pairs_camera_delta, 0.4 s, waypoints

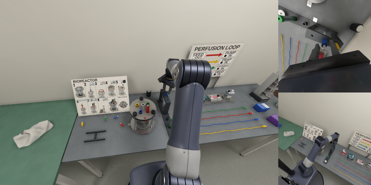R 207 -10 825, 0 73 69, -73 -47 49, 36. Base. Head -7 44. Camera 763, 0 -72 -69

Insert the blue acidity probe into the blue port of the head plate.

position x=+0 y=+8 z=+8 rotation rx=+0.4 ry=+0.0 rz=+0.0 | base forward=+0 left=+0 turn_left=+0.0
